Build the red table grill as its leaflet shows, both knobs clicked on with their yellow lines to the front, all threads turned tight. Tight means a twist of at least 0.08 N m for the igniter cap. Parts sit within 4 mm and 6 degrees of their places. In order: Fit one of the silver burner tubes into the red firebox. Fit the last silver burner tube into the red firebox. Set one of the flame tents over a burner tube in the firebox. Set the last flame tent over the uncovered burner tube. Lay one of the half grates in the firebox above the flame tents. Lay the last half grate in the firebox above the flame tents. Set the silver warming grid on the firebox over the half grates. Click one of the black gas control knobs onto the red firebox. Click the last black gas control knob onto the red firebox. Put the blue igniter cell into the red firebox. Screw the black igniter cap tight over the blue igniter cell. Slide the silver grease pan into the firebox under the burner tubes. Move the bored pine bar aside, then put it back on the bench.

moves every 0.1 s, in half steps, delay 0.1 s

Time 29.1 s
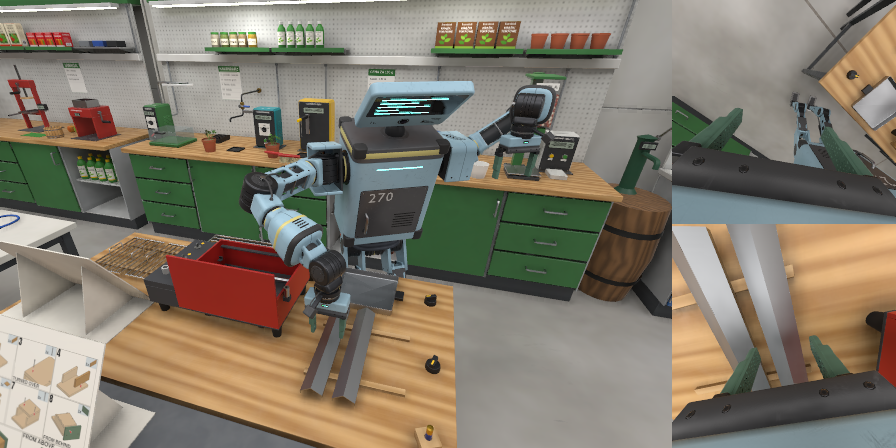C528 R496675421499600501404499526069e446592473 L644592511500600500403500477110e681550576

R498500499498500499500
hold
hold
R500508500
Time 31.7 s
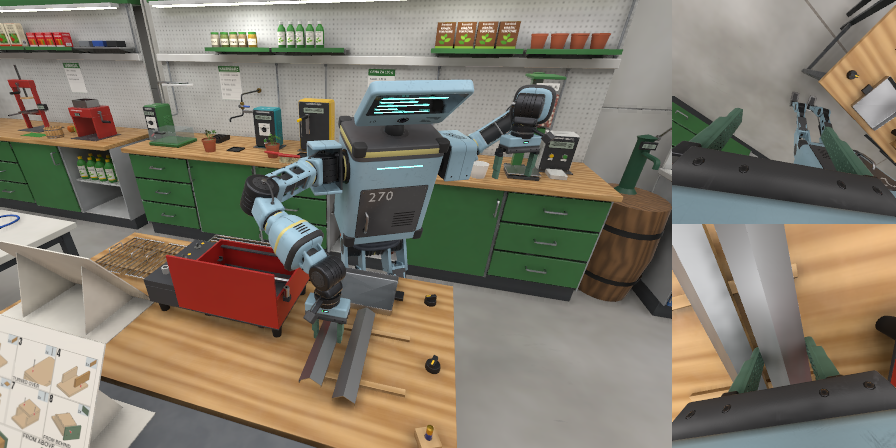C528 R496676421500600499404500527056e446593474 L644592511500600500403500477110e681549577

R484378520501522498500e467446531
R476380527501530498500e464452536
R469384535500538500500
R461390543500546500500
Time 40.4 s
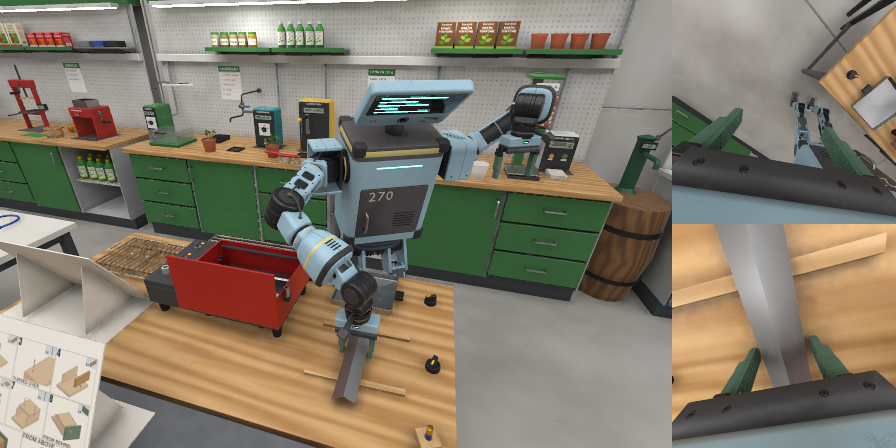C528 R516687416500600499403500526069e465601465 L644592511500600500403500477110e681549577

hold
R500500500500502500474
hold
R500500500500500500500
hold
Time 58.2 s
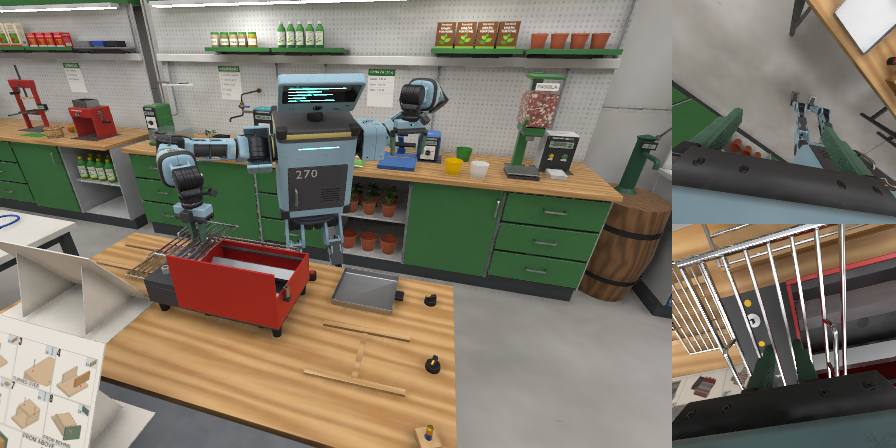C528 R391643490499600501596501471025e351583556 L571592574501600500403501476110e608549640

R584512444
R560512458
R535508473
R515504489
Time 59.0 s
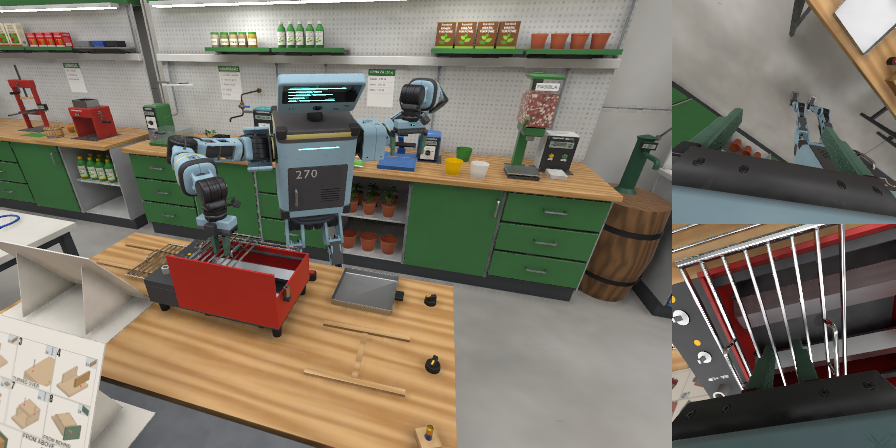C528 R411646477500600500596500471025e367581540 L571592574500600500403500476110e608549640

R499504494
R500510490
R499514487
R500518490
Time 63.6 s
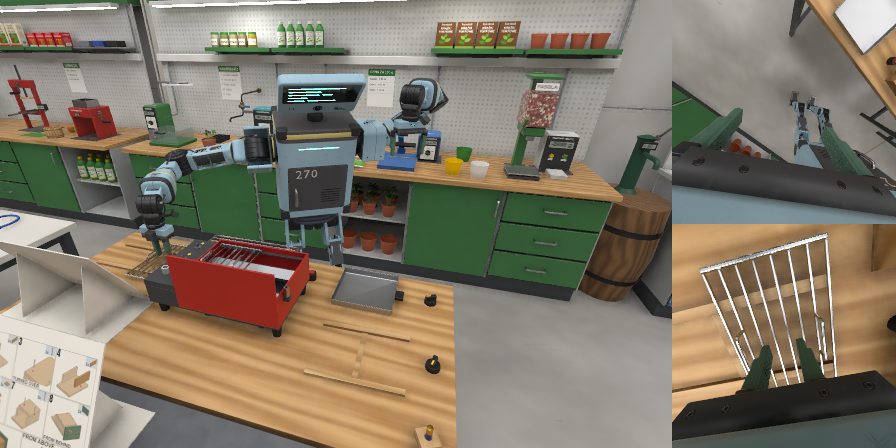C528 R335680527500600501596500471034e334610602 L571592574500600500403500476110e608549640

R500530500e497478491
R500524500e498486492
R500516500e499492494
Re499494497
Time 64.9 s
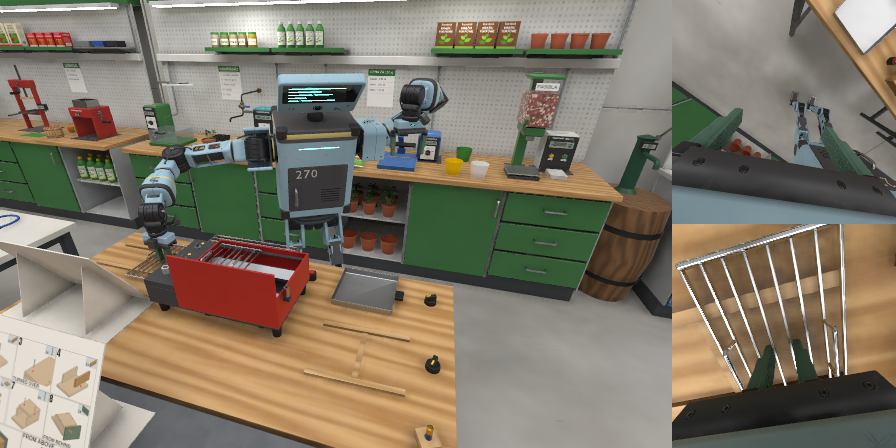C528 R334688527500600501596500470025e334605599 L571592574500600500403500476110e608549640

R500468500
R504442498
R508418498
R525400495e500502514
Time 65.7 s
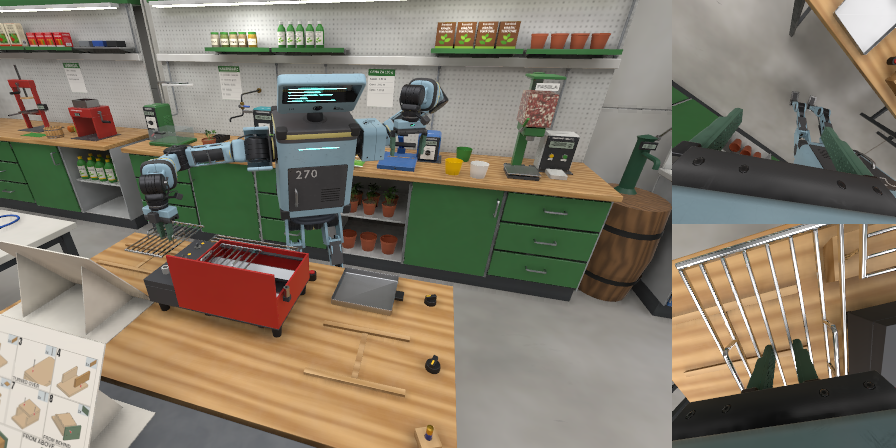C528 R345658524500600500595500470025e334605602 L571592574500600500403500476110e608549640

R602434468
R607448464
R609458458500500500500
R609464453
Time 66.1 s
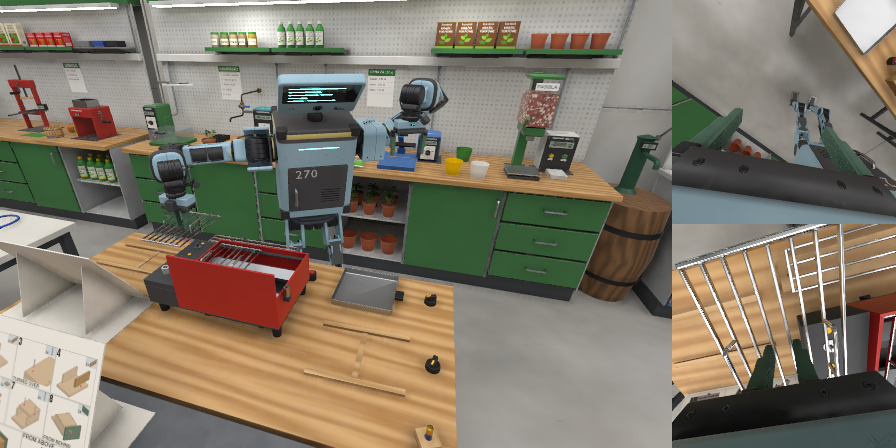C528 R367645517500600500596500471025e335600589 L571592574500600500403501476110e608549640

R609470453
R609476451
R609478446e551456404
R607482442500500500500
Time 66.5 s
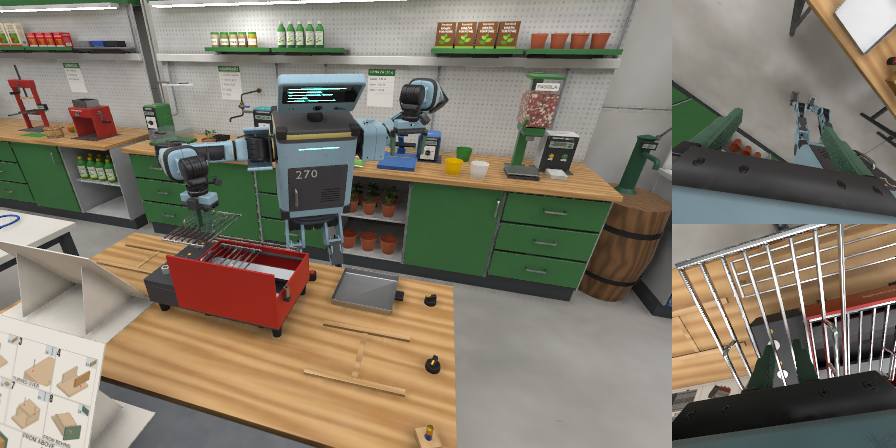C528 R391639506500600500596500471025e342593569 L571592574501600500403501476110e608549640

R604484440
R605492438
R603492434
R601496431
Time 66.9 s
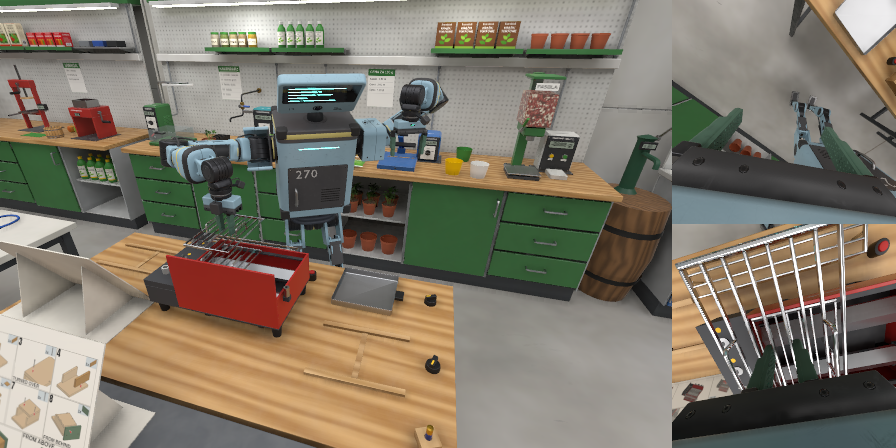C528 R414637493500600501596501470025e357585549 L571592574501600500403501476110e608549640

R597502428e596484430
R595510424e600490438
R591518424e607502442
R582528430
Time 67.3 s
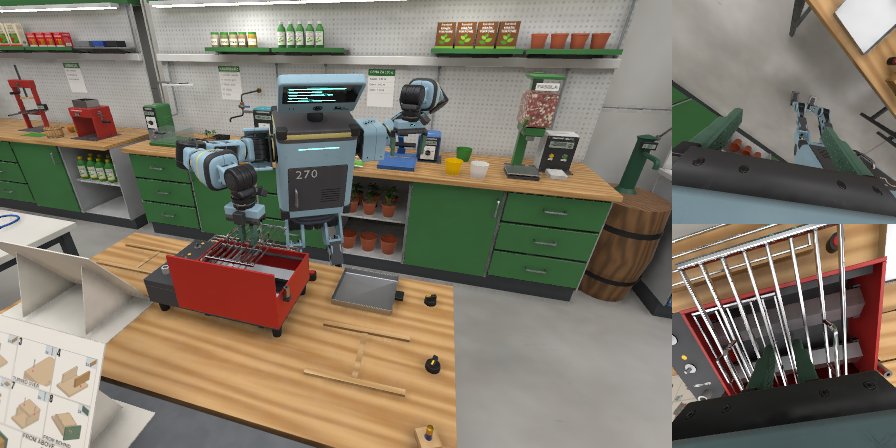C528 R435638478500600501596500471025e378582533 L571592574501600500403501476110e608549640

R566534439
R544530457
R524522473
R508510488
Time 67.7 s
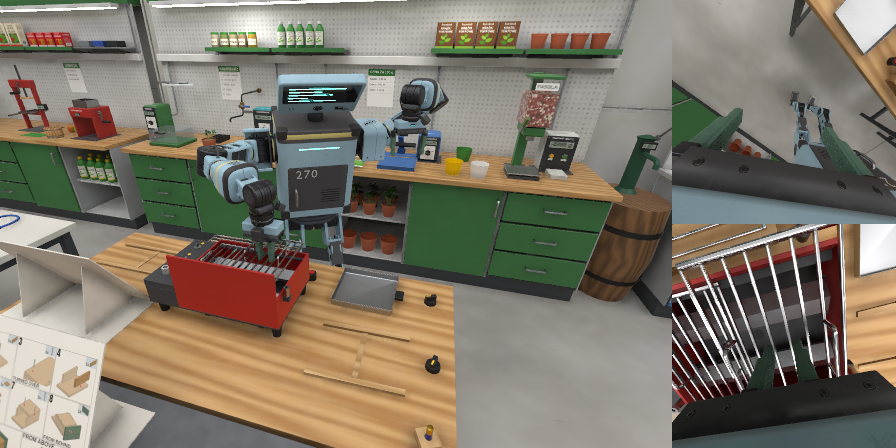C528 R449645467500600501596500471025e397586525 L571592574500600500403500476110e608549640

R499502497
hold
hold
R499500497
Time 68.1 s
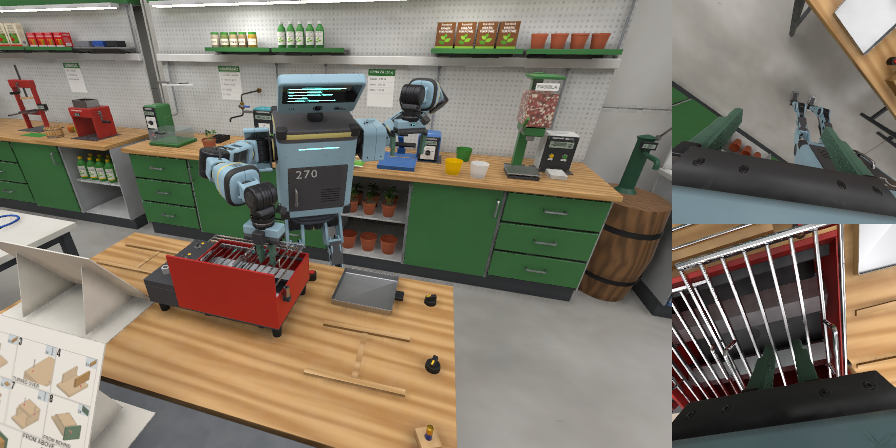C528 R449646466500600500596500471025e399587525 L571592574500600500403500476110e608549640

R501504496
R500510493
R500516490
R501518491
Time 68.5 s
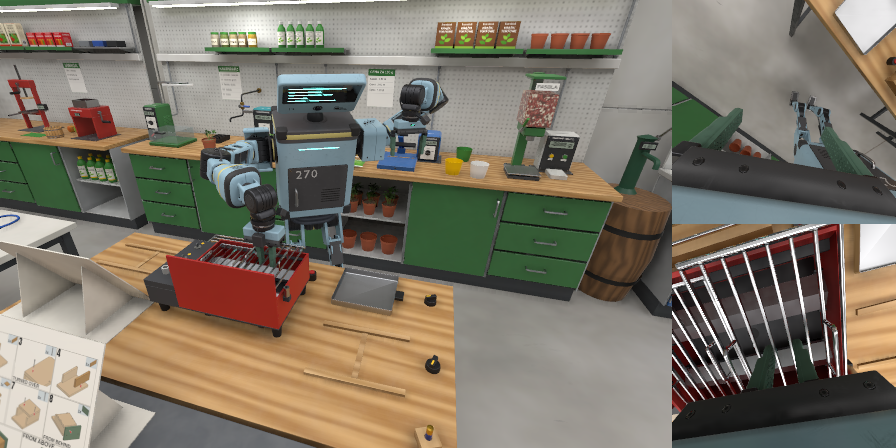C528 R449648464500600501596500471025e400587524 L571592574500600500403500476110e608549640

R501520496
R499520497
R498520499
R500520500
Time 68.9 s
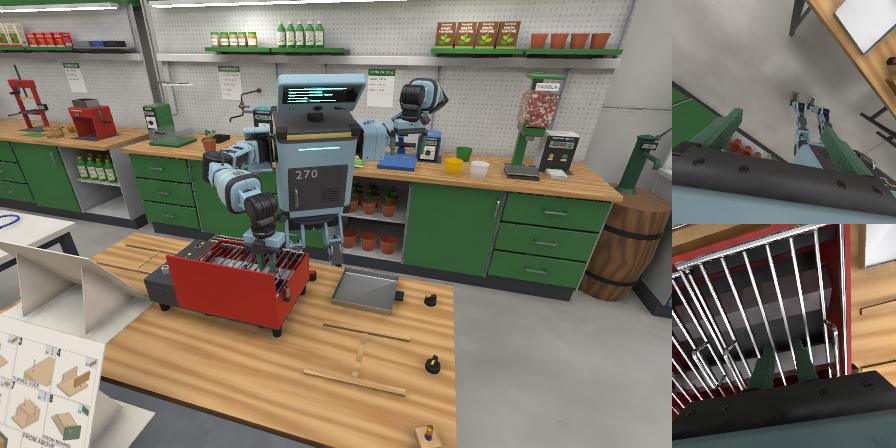C528 R449653463500600501596500471025e402590524 L571592574500600500403500476110e608549640

R502518501
R502514501
R500510500500500500510
R500504500500500500509
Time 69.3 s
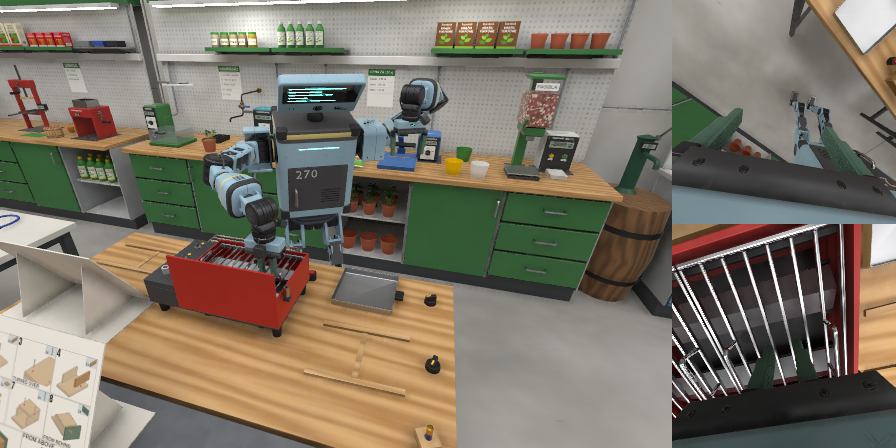C528 R449657463500600500596500471028e402592524 L571592574500600500403500476110e608549640

hold
hold
hold
hold
R500486500
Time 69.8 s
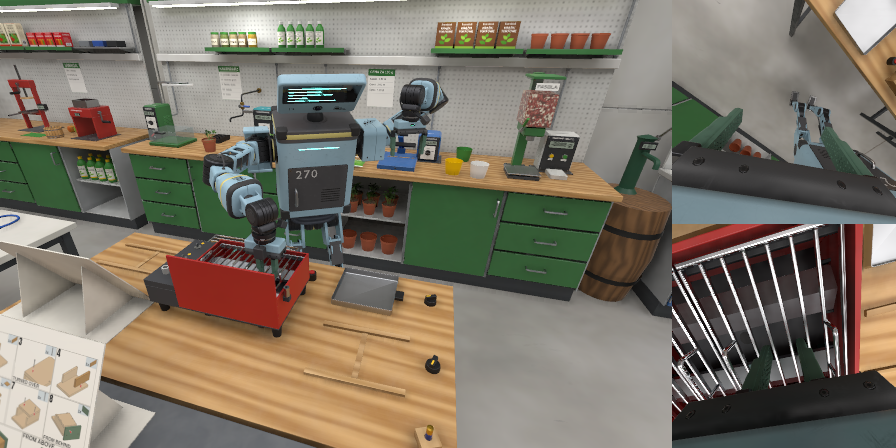C528 R449657463500600500596500471034e402592524 L571592574500600500403500476110e608549640

R499472502
R497452508500494500500
R495440521500486500500
R487438551500468500500
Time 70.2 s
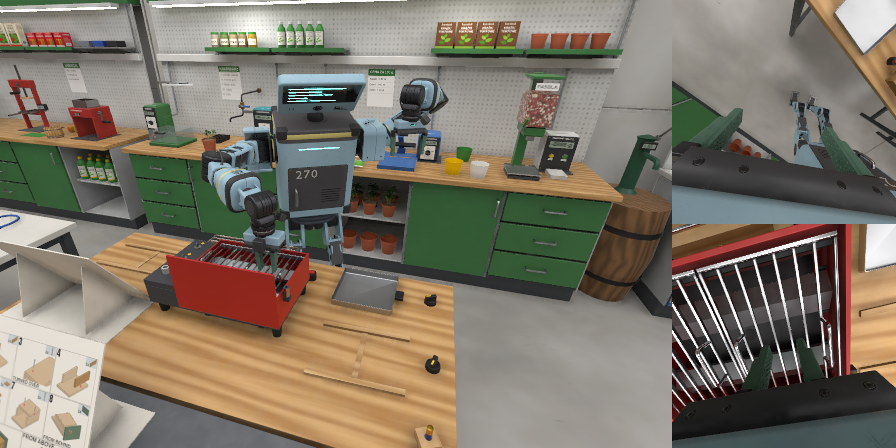C528 R449650465500600500596500474034e401590524 L571592574500600500403500476110e608549640

R477448584500448500500
R469468602501438498500e410474536
R466486607501434498500
R463506608503430499500
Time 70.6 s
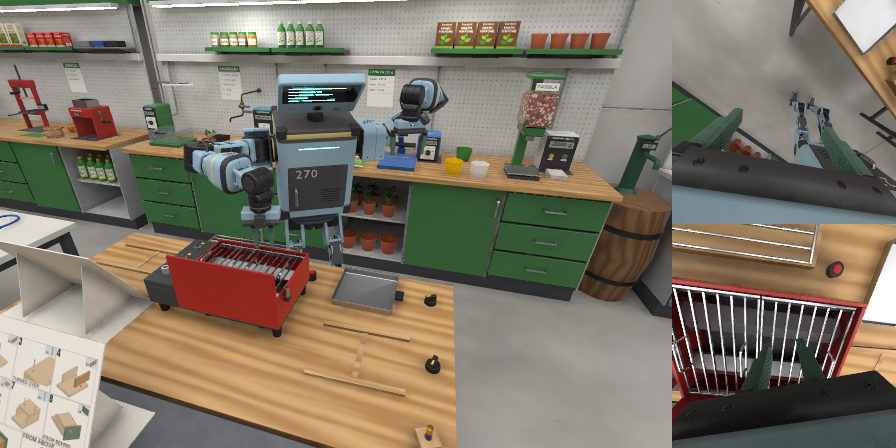C528 R444640482500600500599500512034e385583529 L571592574500600500403500476110e608549640

R461520607503430499500
R459530603503432499500
R455540598501432498500
R453550594501430498500
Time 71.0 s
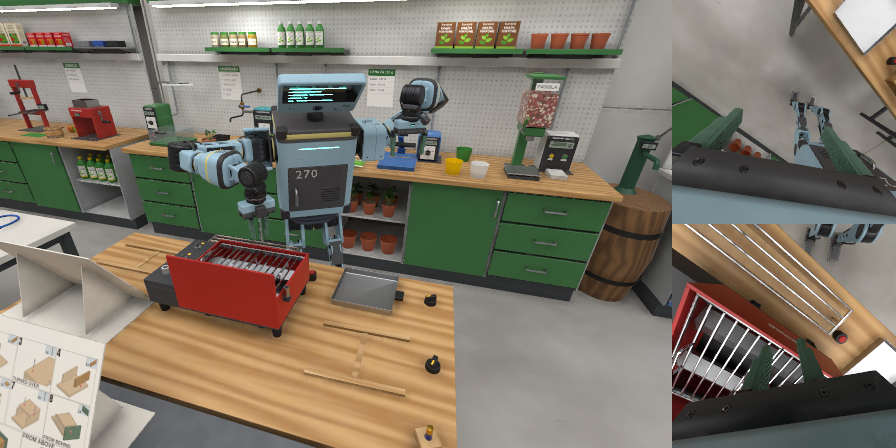C528 R435644505501600500581500559034e368585539 L571592574500600500403500476110e608549640

R452556588500432500500e441524552
R454556575502438501500
R459552559502446501500
R470538540501462498500
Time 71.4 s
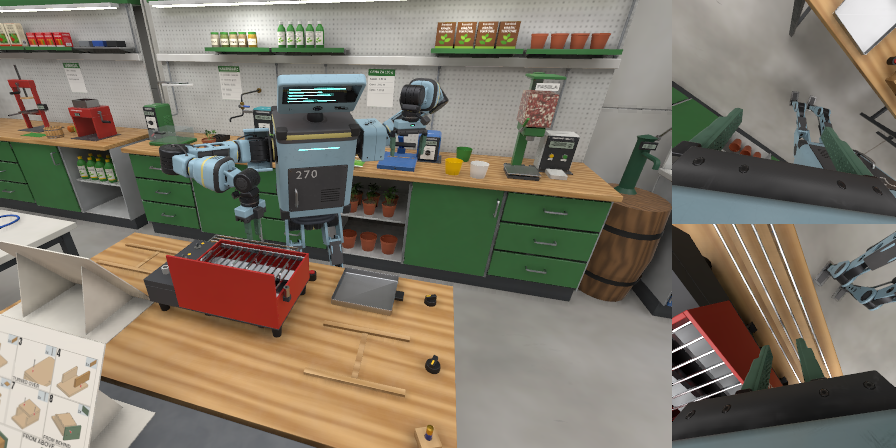C528 R425656522500600500543500590034e355591550 L571592574500600500403500476110e608550640

R481524524501476498500
R493510510
hold
R500500500
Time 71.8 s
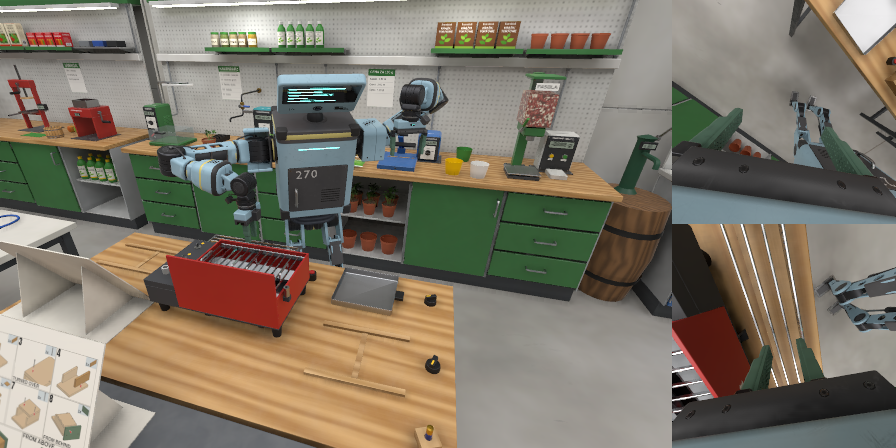C528 R422661527501600500529500596034e350594555 L571592574500600500403500476110e608549640

hold
R500502500
R500506500
R498510499501500503500
R499518497
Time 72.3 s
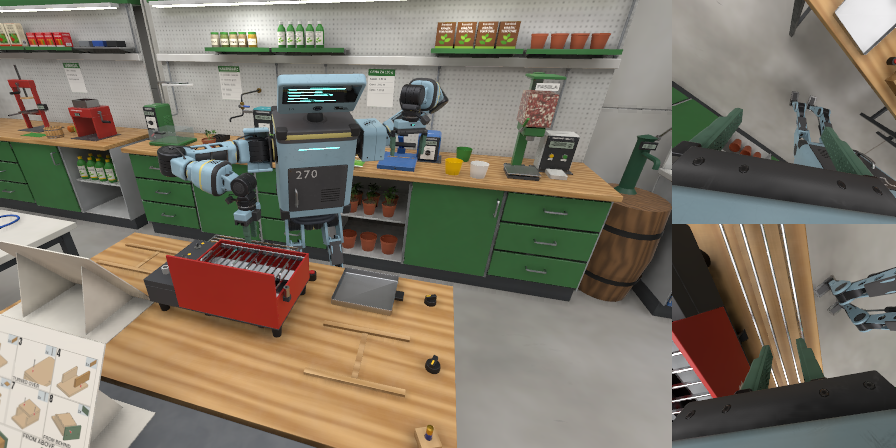C528 R422661527501600500529499596034e350594555 L571592574500600500403500476110e608549640

R499526497499500502500
R498530499
R498528499
R500522500
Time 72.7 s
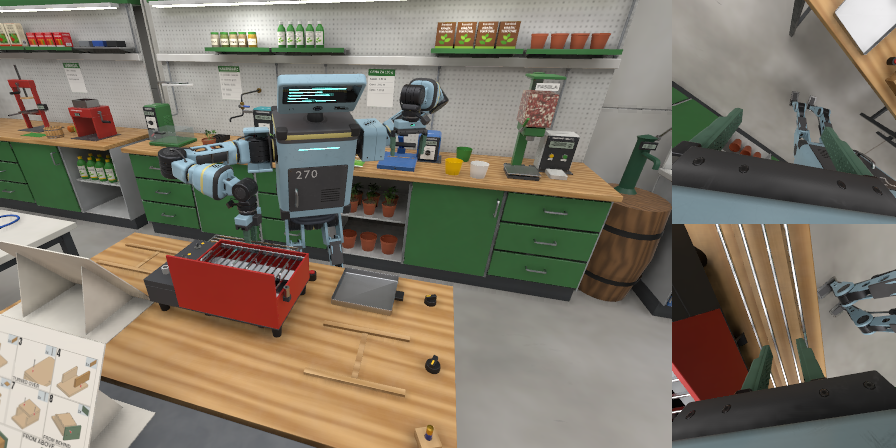C528 R421666526499600500529500596034e351596554 L571592574500600500403500476110e608549640

R500514500
R501506498
hold
hold
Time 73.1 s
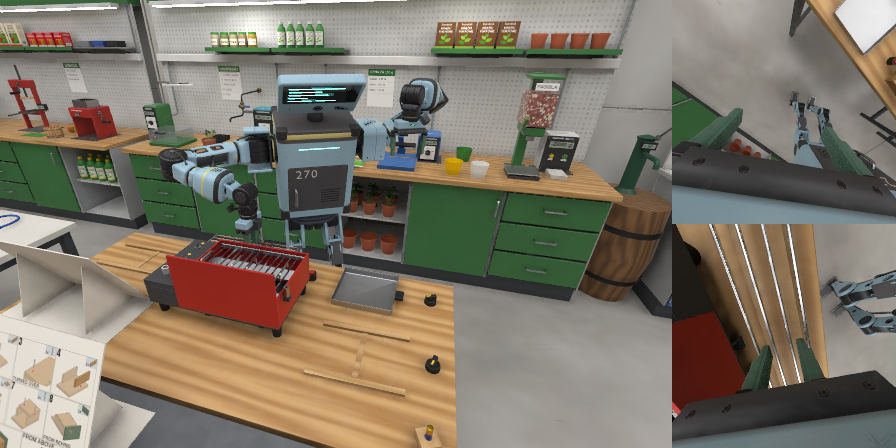C528 R421670526499600500529500596034e351597553 L571592574500600500403500476110e608549640

R500500500500500500466
hold
hold
hold
hold
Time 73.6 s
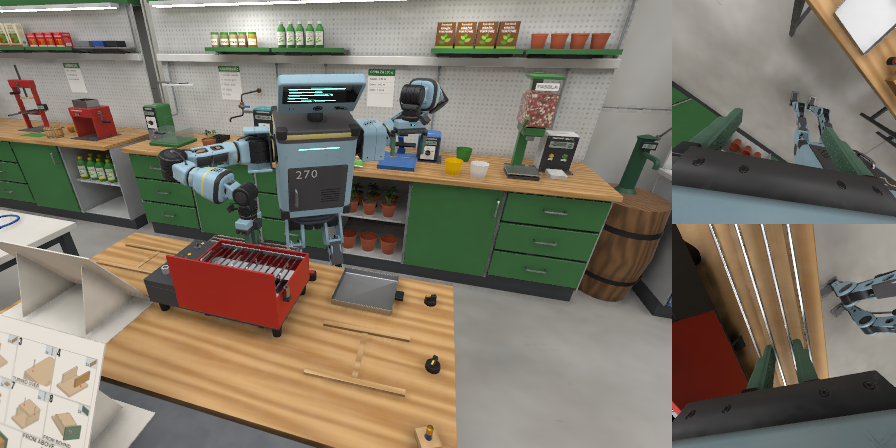C528 R421670526499600500529500596025e352597553 L571592574500600500403500476110e608549640

hold
R500484500
R500468500
R500450500
R497438501e493476510
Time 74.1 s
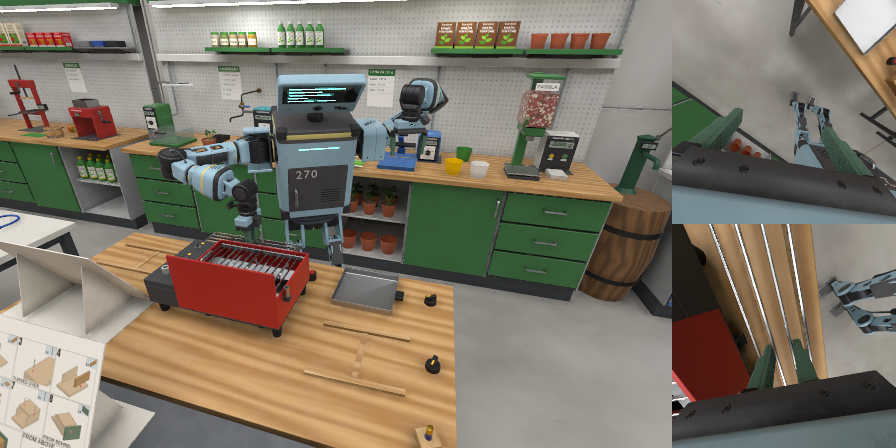C528 R421665526499600500529500596025e351596554 L571592574500600500403500476110e608549640

R481428499e484474523
R460426499
R432426497
R408426493
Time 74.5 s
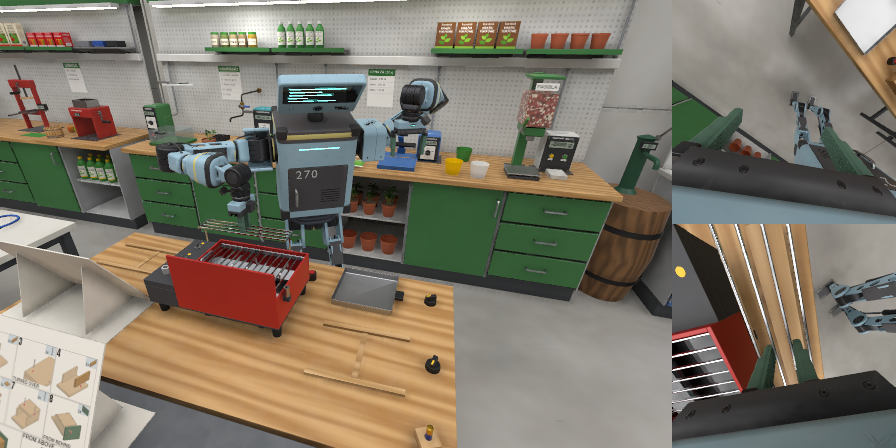C528 R415650526500600500529500596025e347592559 L571592574500600500403500476110e608549640

R392434492
R386442490
R383448488
R382454485
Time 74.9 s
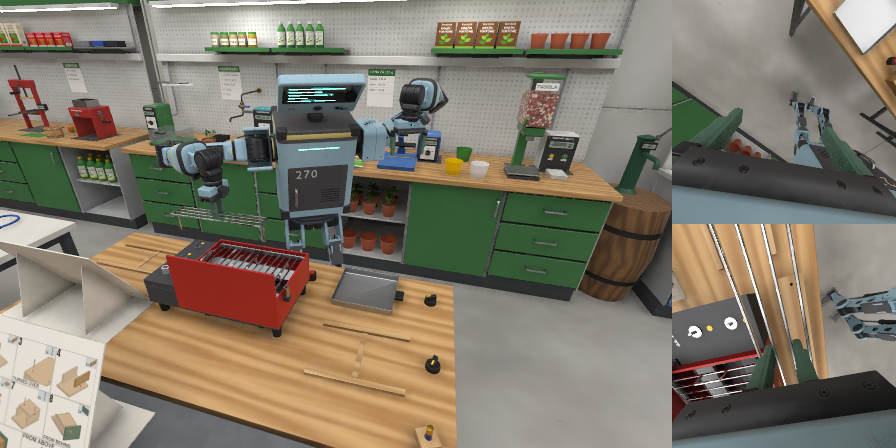C528 R392636524500600500529500596025e339594576 L571592574500600500403500476110e608549640

R380458484
R377464482
R375468478
R374474475
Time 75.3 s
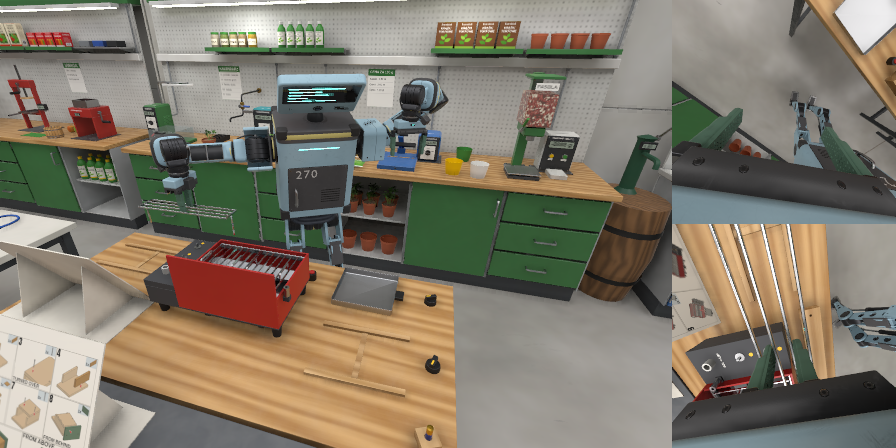C528 R366628521500600500529500596025e335597586 L571592574500600500403500476110e608549640

R375480473
R377484472
R381486472
R394490474
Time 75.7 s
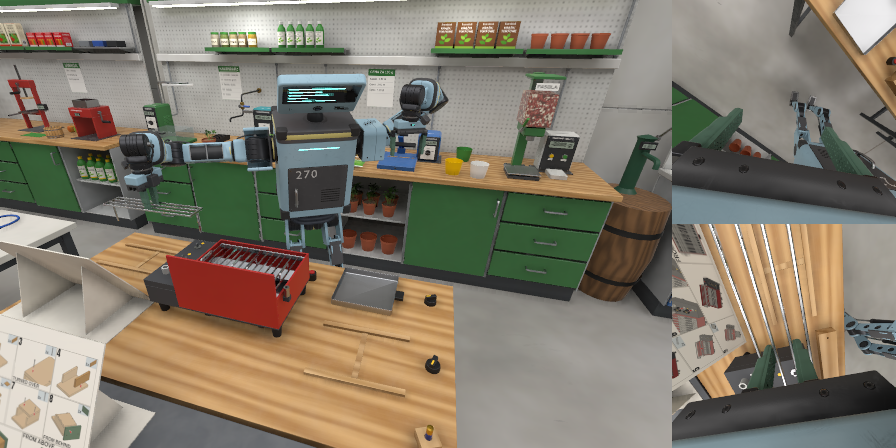C528 R339624515501600500529499596025e335597587 L571592574500600500403500476110e608549640

R423494479
R451496486
R477496494
R494498498
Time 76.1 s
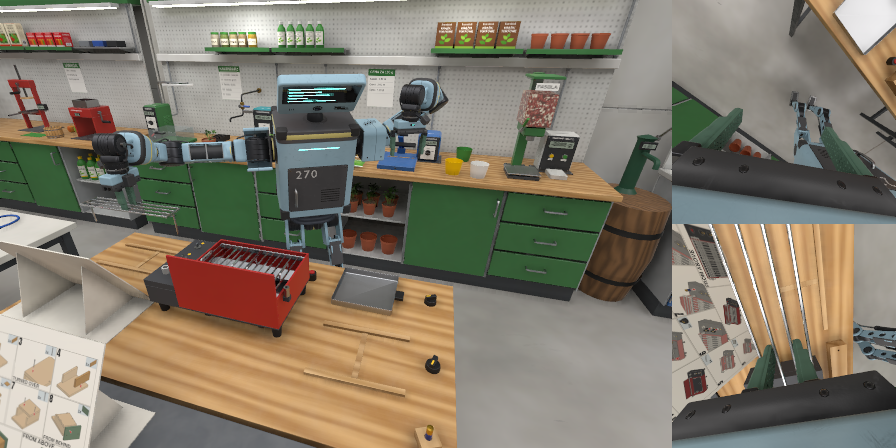C528 R325623512500600500529500596025e336595583 L571592574500600500403500476110e608549640

hold
hold
B501501500
B502502500
B505505500
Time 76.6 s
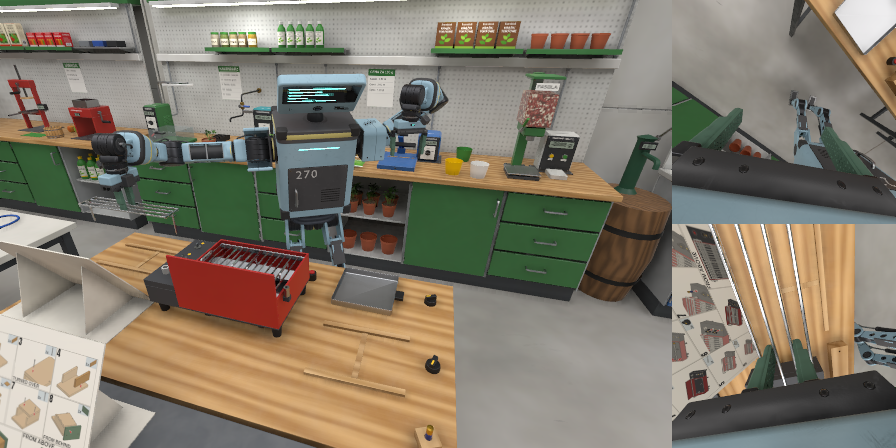C528 R325623512500600500529500596025e337595583 L571592574500600500403500476110e608549640

B509509500
B513513500
B516517500
B519520500
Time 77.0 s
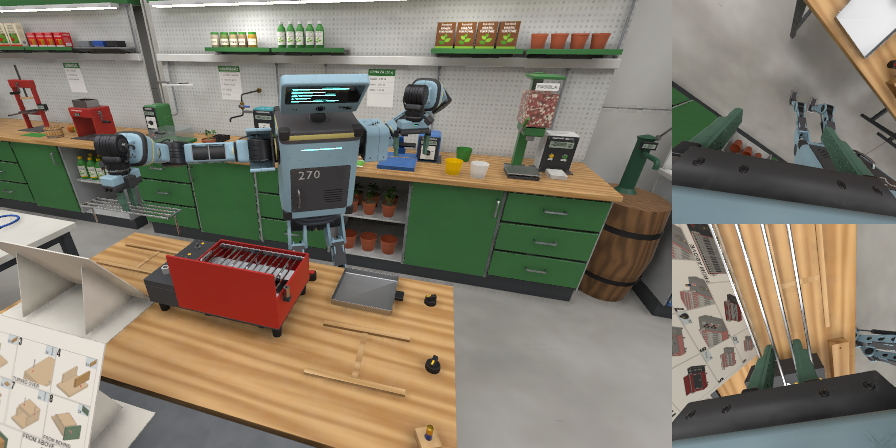C528 R329623509500600500529500596025e341595580 L575592571501600500403501476110e612549637

B522523501
B525526501
B528529500
B531532500
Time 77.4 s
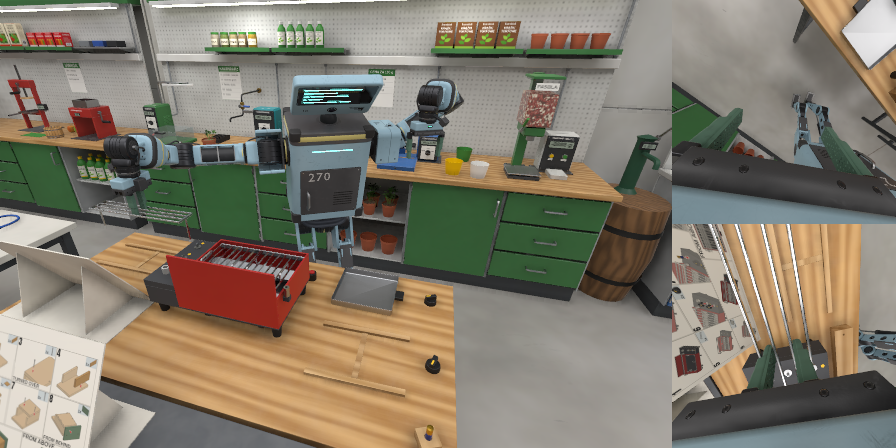C528 R341623502500600500529500596025e353595573 L587592565501600500403501475110e624549631

B533534501
B534535501
B535536500
B536537500
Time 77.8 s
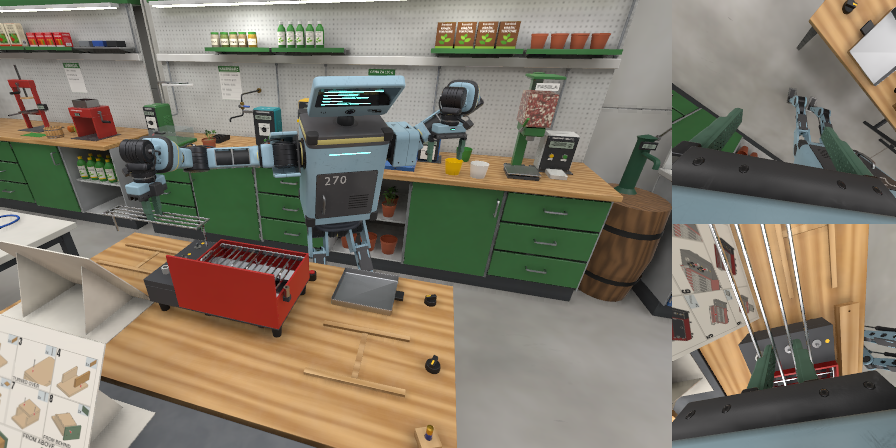C528 R359623491500600500529500596025e370595563 L604592555500600500403500475110e641549621

B537538500
B537539501
B537539501
B537539501
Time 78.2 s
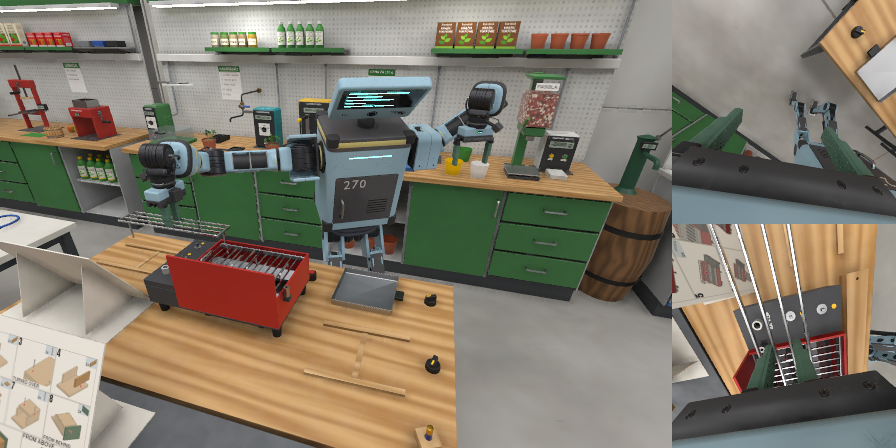C528 R378623480500600500529500596025e390595551 L624592543500600500403500475110e661549609

B536538500
B535536500
B534534500
B532533501
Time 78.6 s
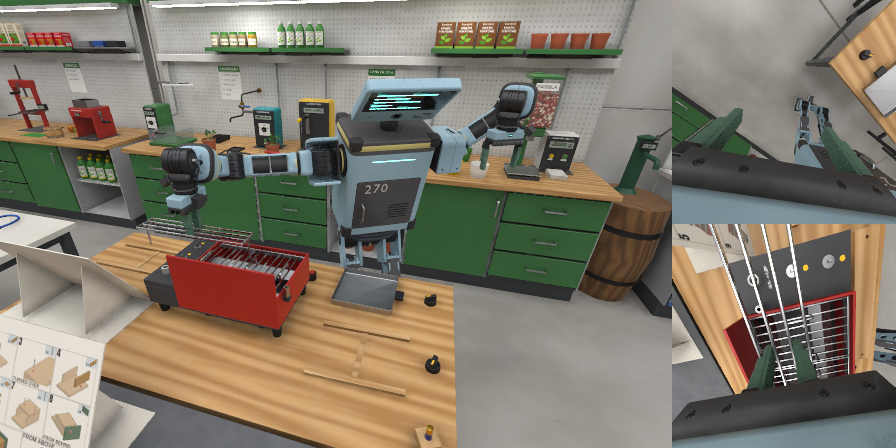C528 R398623468500600500529500596025e410595540 L644592532500600500403500475110e681549598

B529531501
B527528500
B524525500
B521522500
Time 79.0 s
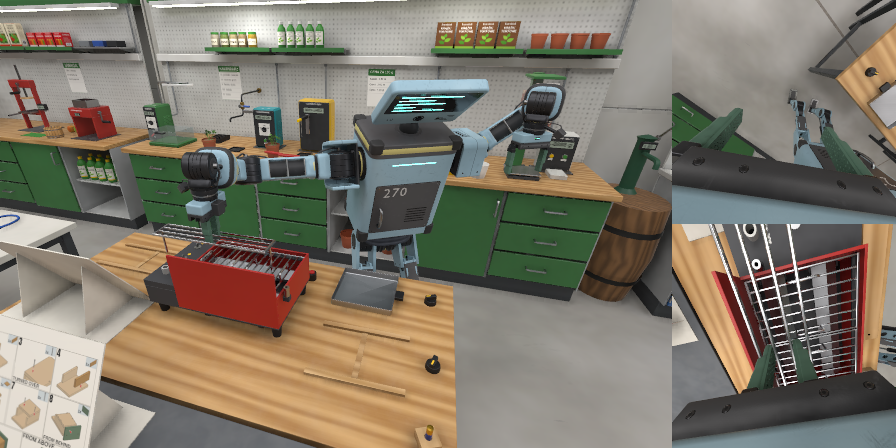C528 R415622459500600500528500596025e426595530 L661592523500600500403500475110e697549589

B518519500
B515515500
B512511501
B508508501
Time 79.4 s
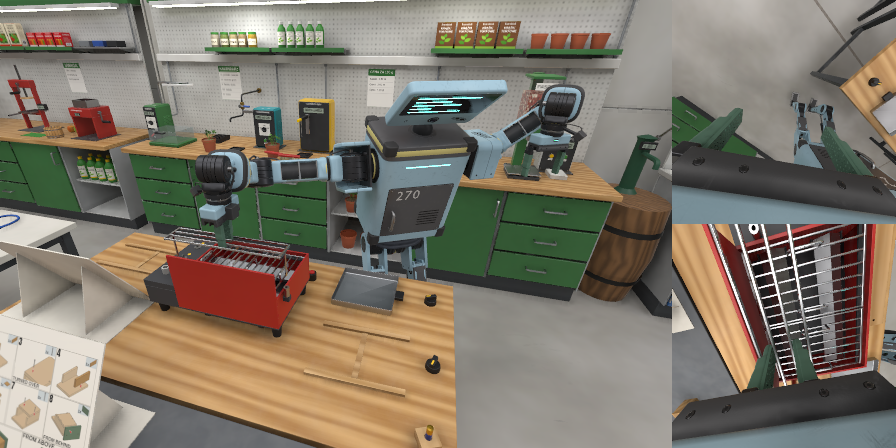C528 R425622453500600500528500596025e436595524 L671592517500600500403500475110e707549583

B504505500
hold
hold
hold
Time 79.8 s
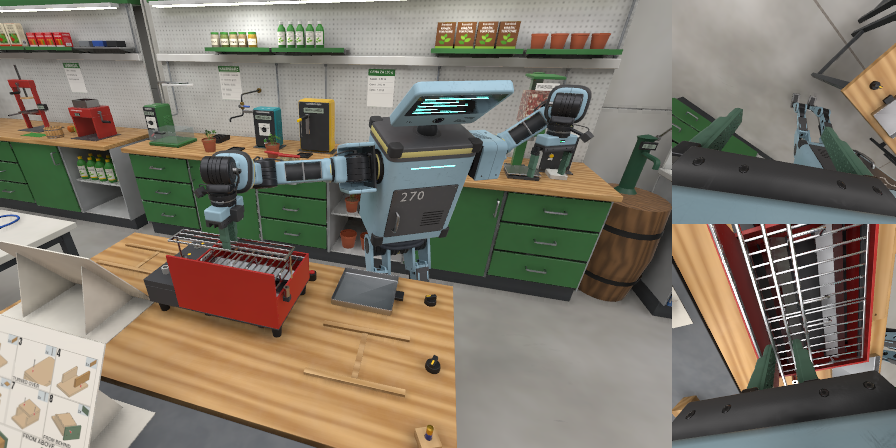C528 R428623451500600500528500596025e439595522 L674592515500600500403500475110e710549582

hold
R501498498
hold
hold
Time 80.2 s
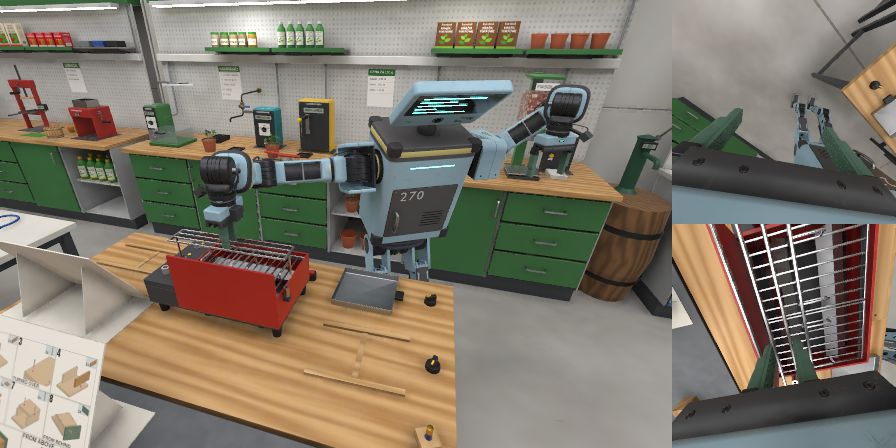C528 R428623451500600500528500596025e439595522 L673592515500600500403500475110e710549582

hold
R497502501
R493506503
R488514504
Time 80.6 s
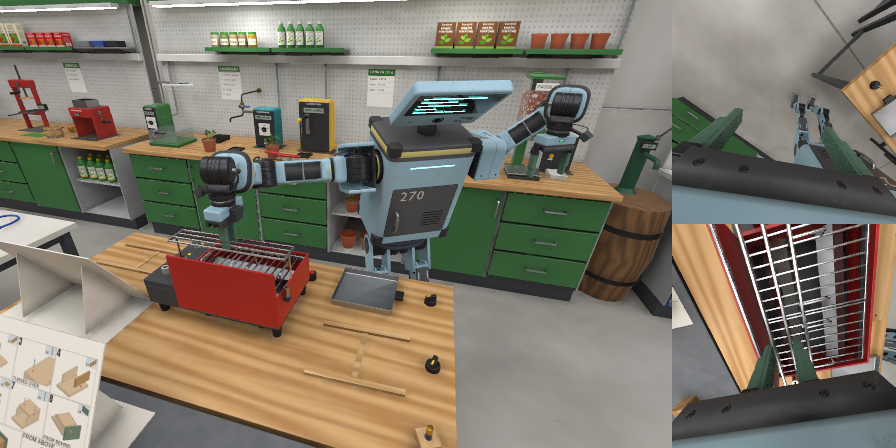C528 R427623451500600500528500596025e439595522 L673592515500600500403500475110e710549582

R483518503500502500500
R487518498
R493514493
R497512493
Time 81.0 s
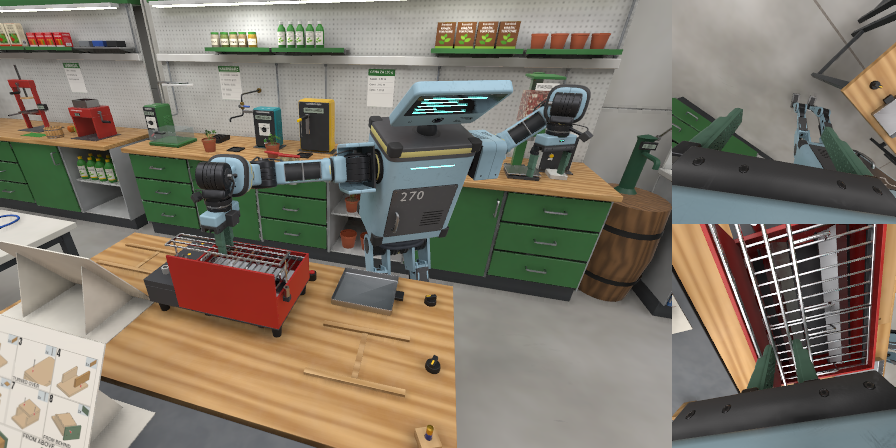C528 R424627451500600500529500596025e439596523 L673592515500600500403500475110e710549582

R499508497
R500504500
hold
hold
